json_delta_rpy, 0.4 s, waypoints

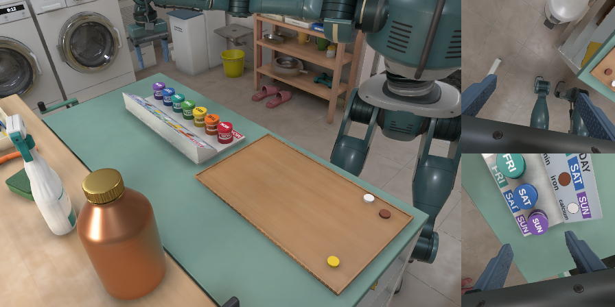R 214 -753 141, -1 -1 -100, 85 -53 0, 73. L 446 242 235, 0 0 -100, 0 -100 0, 110. Base. Camera 1046 -31 596, -69 -38 -62, -45 89 -5

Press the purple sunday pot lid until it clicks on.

{"right": {"position": {"x": -0.5, "y": 0.9, "z": 46.9}, "rotation": {"roll": 0.1, "pitch": 0.1, "yaw": 0.0}, "grip": 0.84}, "left": {"position": {"x": 0.0, "y": 0.0, "z": -0.1}}, "base": {"forward": 0.1, "left": 0.0, "turn_left": 0.0}}
